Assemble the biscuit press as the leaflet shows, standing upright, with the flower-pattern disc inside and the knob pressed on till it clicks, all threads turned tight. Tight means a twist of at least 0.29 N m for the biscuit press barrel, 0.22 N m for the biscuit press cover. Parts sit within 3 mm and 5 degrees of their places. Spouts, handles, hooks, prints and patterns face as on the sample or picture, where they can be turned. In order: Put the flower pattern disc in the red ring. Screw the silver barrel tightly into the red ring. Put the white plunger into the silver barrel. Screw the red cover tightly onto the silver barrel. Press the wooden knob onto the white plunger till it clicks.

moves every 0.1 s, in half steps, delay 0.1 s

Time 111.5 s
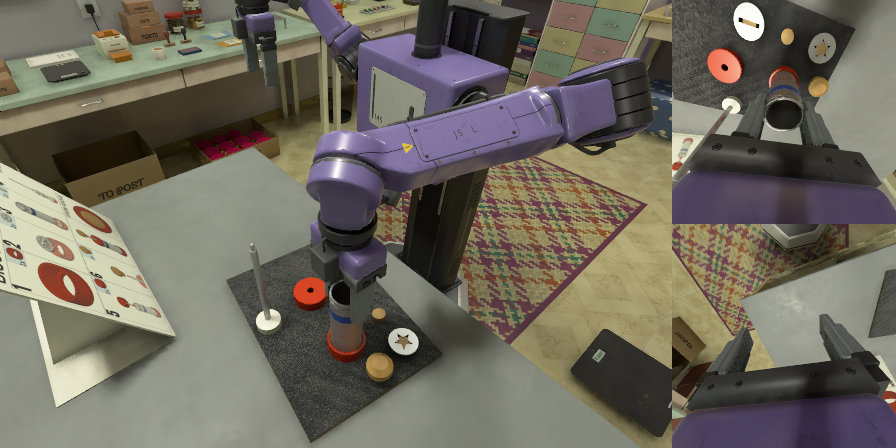C542 R460576469500600500552500414094e471535550 L504609337500600499534499406048e583550364

L502536498502636498500e511550473
L502538498502636498500
L502540498502636498500
L502540498502636498500
L502542498502636498500e507546480
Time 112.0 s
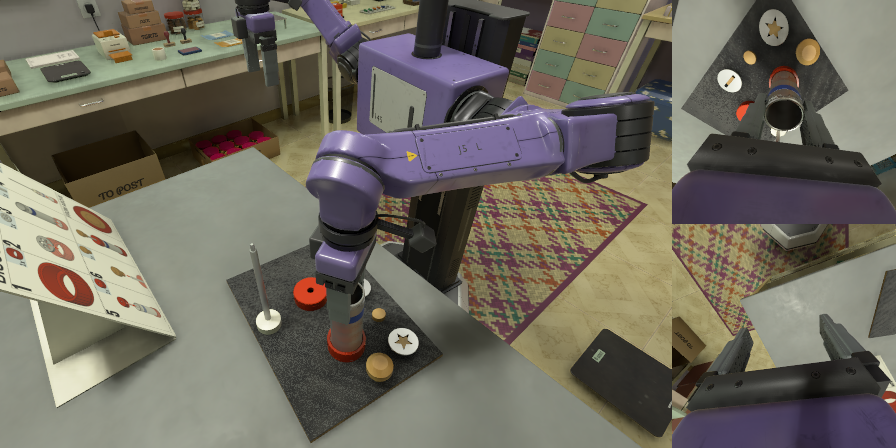C542 R460576469500600500552500414094e471535550 L504609337499600499437499423048e584557360

L502544498502636498500e507546482
L502546496502636498500e507544484
L502546496502636498500e505540486
L500546496502638498500e505540486
L502546496502636498500e505542486
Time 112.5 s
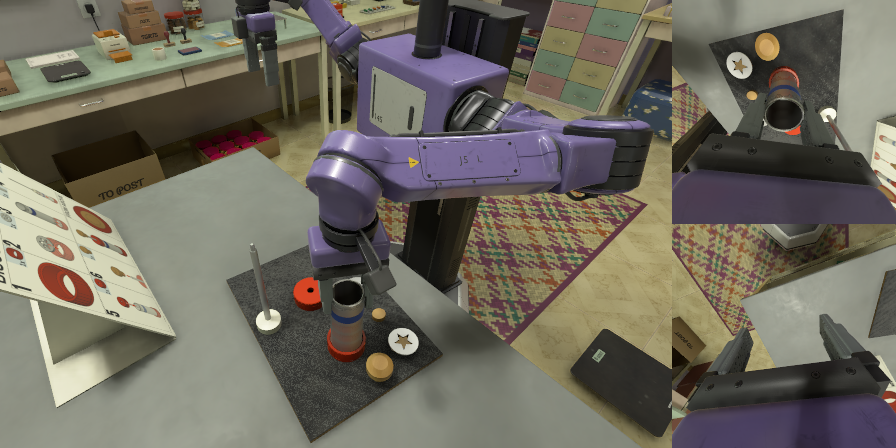C542 R460576469500600500552500414094e471535550 L504609337499600499400499505048e585564357

L502546496502636498500
L502546496502636498500
L500546496502636498500
L500546496502636498500
L500546496502636498500
